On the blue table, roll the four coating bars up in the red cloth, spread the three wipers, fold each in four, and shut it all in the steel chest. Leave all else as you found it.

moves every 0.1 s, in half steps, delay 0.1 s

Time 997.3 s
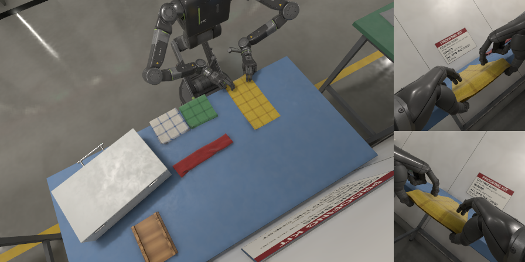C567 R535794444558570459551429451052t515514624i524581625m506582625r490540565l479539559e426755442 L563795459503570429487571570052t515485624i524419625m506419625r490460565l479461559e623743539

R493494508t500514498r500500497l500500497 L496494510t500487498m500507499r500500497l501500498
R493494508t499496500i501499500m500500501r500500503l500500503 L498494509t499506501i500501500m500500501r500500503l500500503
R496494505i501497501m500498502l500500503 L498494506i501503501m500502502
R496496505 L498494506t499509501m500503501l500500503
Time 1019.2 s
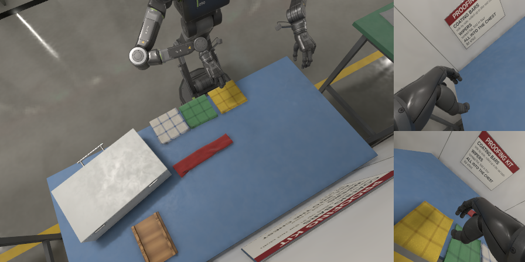C567 R517755425516596478554473421038t515520625i524573626m506574625r490540566l479539560e416717442 L617733437511593466470536589060t515491624i524416625m506416625r490460566l478461559e627707552

R485474471476494482500t500498500i500502500m500502500 L491496516496516499500
R488474468474494481500t500497500i500503500m500503500 L491496519496518502500
R489474464474492481500 L489498519493522505500
R491474461476492479500 L489498522492524506500
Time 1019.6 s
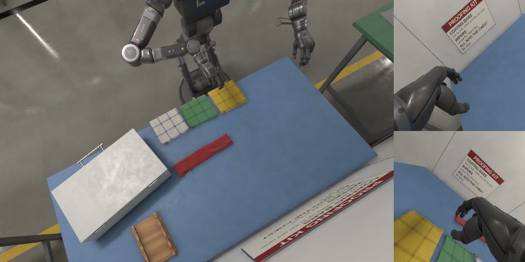C567 R515750418529588463553453430042t515518625i524575626m506576625r490540566l479539560e408716446 L616732440506592462481539590060t515491624i524416625m506416625r490460566l478461559e628706558

R493474459474492478500 L488498524492524506500
R493476459474494478500 L488498524492524506500
R493476457474494478500e478500516 L486500522492524506500
R494476458474492478500 L486500522492524506500
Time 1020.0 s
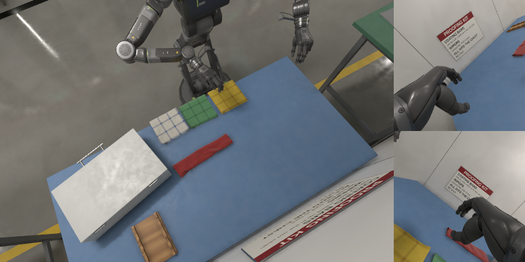C567 R514744409544575450548433443044t514518625i524576626m506577625r490540566l479539560e402716450 L613732444495590456495543590060t515491624i524416625m506416625r490460566l478461559e629704565

R494478461477492480500 L489498519492522506500
R495486475485496487500 L494496513495514503500
L498498506499506502500
hold
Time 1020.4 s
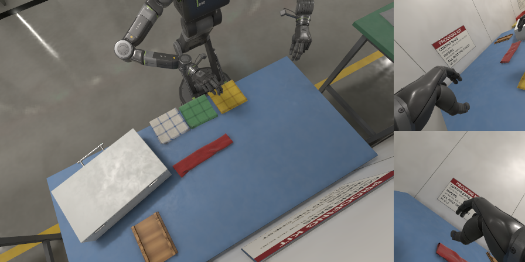C567 R514741402554562443542422454044t514518625i524576626m506577625r490540566l479539560e401717452 L611732447487588454505547588060t515491624i524416625m506416625r490460566l478461559e629702568

hold
hold
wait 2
R497498503
hold
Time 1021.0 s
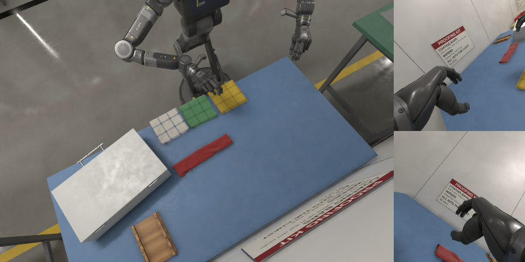C567 R514741402554562443542421454044t514518625i524576626m506577625r490540566l479539560e401717452 L611732447486588454505547588060t515491624i524416625m506416625r490460566l478461559e629703568

hold
hold
B500499500
B500495500
B500489500
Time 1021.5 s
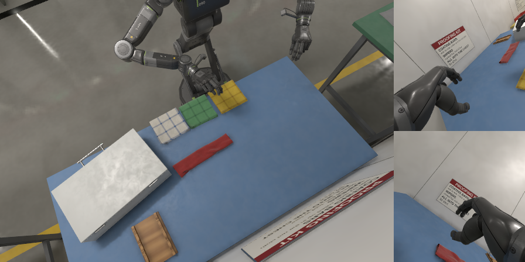C567 R514741402553562443542422454044t514518625i524576626m506577625r490540566l479539560e400717452 L610732447486588454505547588060t515491624i524416625m506416625r490460566l478461559e628703568

B500483500
B499478500
B499472500
B499467500
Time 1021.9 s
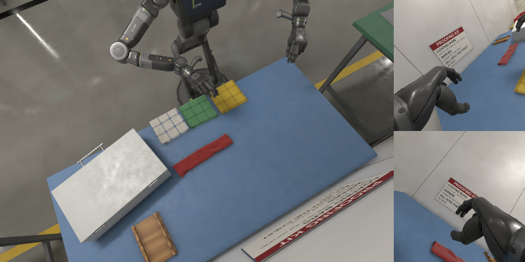C567 R505741398553562443542422454044t515518625i524576626m506577625r490540566l479539560e391717448 L602732443486588454505547588060t515491624i524416625m506416625r490460566l478461559e620703563

B500462500
B500457500
B499453500
B499449500
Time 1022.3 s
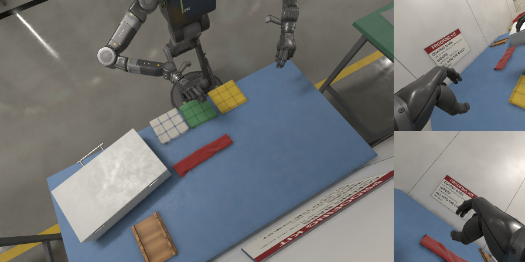C567 R490741389553562443542422454044t515518625i524576626m506577625r490540566l479539560e376717439 L586732435486588454505547588060t515491624i524416625m506416625r490460566l478461559e604703555

B499445500
L496496502 B499442500
B499439500
B499436500
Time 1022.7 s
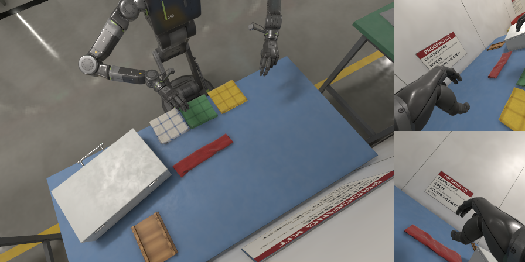C567 R467741378553562443542422454044t515518625i524576626m506577625r490540566l479539560e354717428 L564732424486588454505547588060t515491624i524416625m506416625r490460566l478461559e582702544

B499434500
B499433500
B499432500
B499431500
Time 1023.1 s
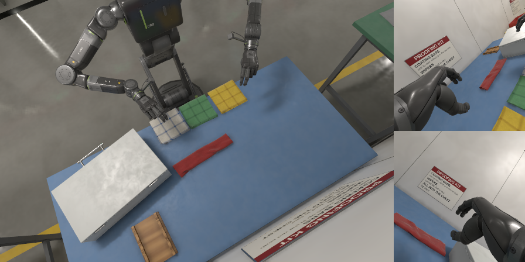C567 R442741365554562443542421454044t515518625i524576626m506577625r490540566l479539560e328717414 L538732410486588454505547588060t515491624i524416625m506416625r490460566l478461559e557702531

B499431500
B499432500
B499432500
B499433500
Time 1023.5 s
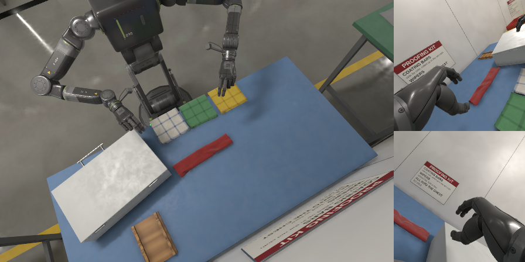C567 R415741351554562443542421454044t515518625i524576626m506577625r490540566l479539560e302717401 L512732396486588454505547588060t515491624i524416625m506416625r490460566l478461559e531702517

B499435500
B499437500
B499440500
B499443500
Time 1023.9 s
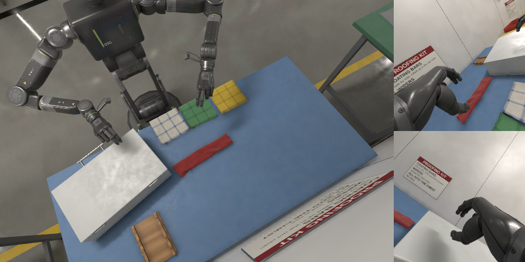C567 R391741338554562443541421454044t515518625i524576626m506577625r490540566l479539560e278717388 L488732383487588454505547588060t515491624i524416625m506416625r490460566l478461559e506702504

B499447500
B499451500
B499454500
B499459500
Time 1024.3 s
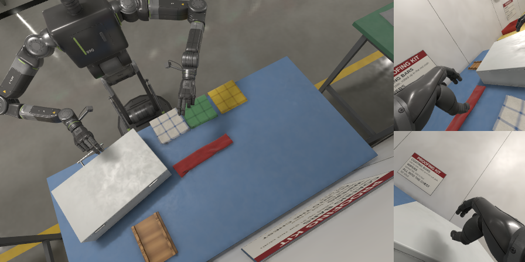C567 R371741328554562443542421454044t515518625i524576626m506577625r490540566l479539560e258717378 L468732374487588454505547588060t515491624i524416625m506416625r490460566l478461559e487702494

B499464500
B500470500
R505498504499500502500 B500475500
B500480500
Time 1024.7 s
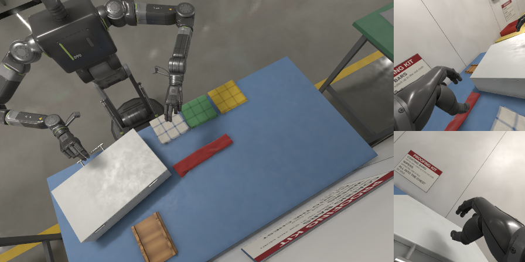C567 R359741322554562443542421454044t515518625i524576626m506577625r490540566l479539560e246717372 L456732367487588454505547588060t515491624i524416625m506416625r490460566l478461559e475702488

B499485500
B500491500
R500496503
hold
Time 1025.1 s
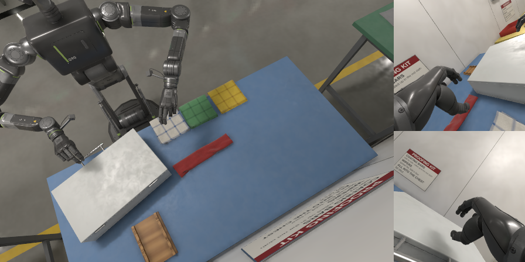C567 R355741320553562442542421454044t514518625i524576626m506577625r490540566l479539560e243717370 L452732365487588454505547588060t515491624i524416625m506416625r490460566l478461559e471702486

hold
hold
hold
hold
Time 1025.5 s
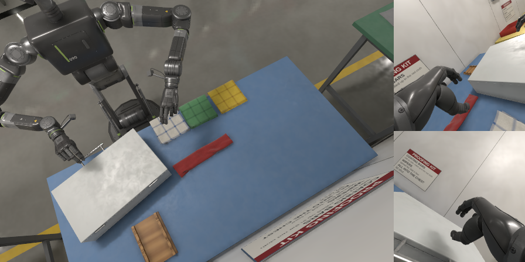C567 R356741320553562442542422454044t515518625i524576626m506577625r490540566l479539560e243717370 L453732366486588454505547588060t515491624i524416625m506416625r490460566l478461559e471702486

hold
R496498502 B500501500
R496498502 B501502500
R495498503 B502503500
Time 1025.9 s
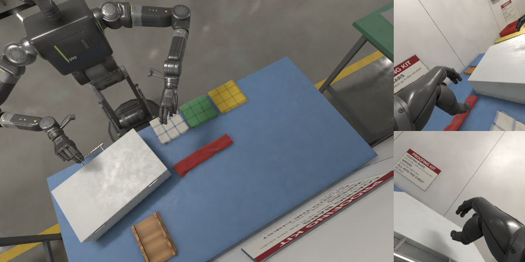C567 R356741320553562442542422454044t514518625i524576626m506577625r490540566l479539560e243717370 L453732366487588454505547588060t515491624i524416625m506416625r490460566l478461559e472702486

R492498503 B503504500
R487498502 B503505500
R483498501 B504506500
R480498501 B504507501
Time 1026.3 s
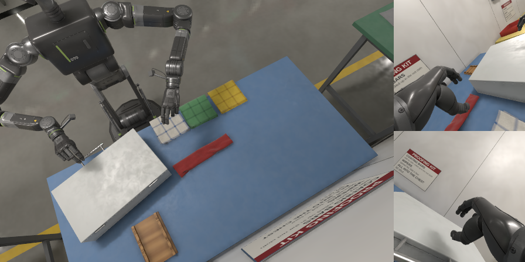C567 R356741320553562442542422454044t515518625i524576626m506577625r490540566l479539560e243716371 L456732365486588454505547588060t515491624i524416625m506416625r490460566l478461559e474702486

R480498501 B505508501
R479498503 B505509500
R475498505 B506510500
R473498503 B507511500
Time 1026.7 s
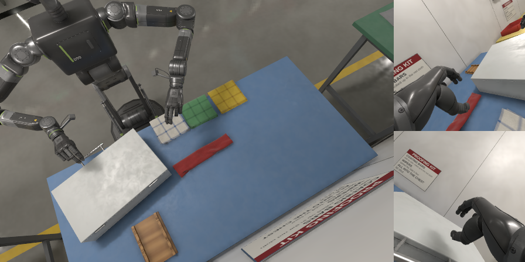C567 R356741320553562443542422454044t515518625i524576626m506577625r490540566l479539560e244713373 L460732365487588454505547588060t515491624i524416625m506416625r490460566l478461559e478702486

R472498502 B507511501
R470500504 B507512501
R468498504 B508513501
R466498505 B509513500
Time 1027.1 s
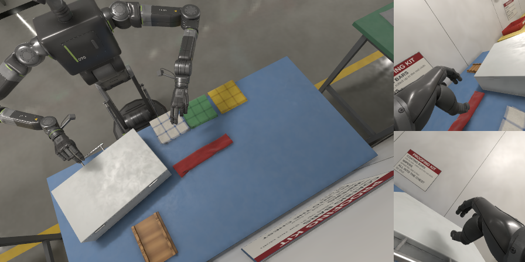C567 R356741321554562443542421455044t515518625i524576626m506577625r490540566l479539560e246709376 L466732365487588454505547588060t515491624i524416625m506416625r490460566l478461559e484702486

R468498504 B509513500
R466498502 B508514500
R463498503500502500500 B508515501
R464498506 B509515501
